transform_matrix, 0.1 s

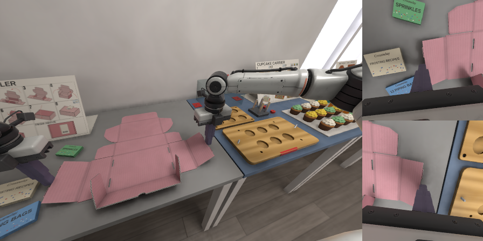R 472 -249 51, -1 -2 -100, 0 -100 2, 0. L 470 329 51, 0 2 -100, 1 -100 -2, 0. Base. Camera 153 -26 440, 77 -24 -60, -29 -96 0
right matrix: 1.000 -0.001 -0.008 0.472 -0.002 -1.000 -0.024 -0.249 -0.008 0.024 -1.000 0.051; gripper: 0.000
left matrix: 1.000 0.008 -0.001 0.470 0.008 -1.000 0.022 0.329 0.000 -0.022 -1.000 0.051; gripper: 0.000
base: 0.000 0.000 0.000

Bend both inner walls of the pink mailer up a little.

right matrix: 1.000 0.002 -0.008 0.472 0.002 -1.000 -0.002 -0.237 -0.008 0.002 -1.000 0.059; gripper: 0.005
left matrix: 1.000 0.003 -0.001 0.470 0.003 -1.000 0.000 0.316 -0.001 0.000 -1.000 0.059
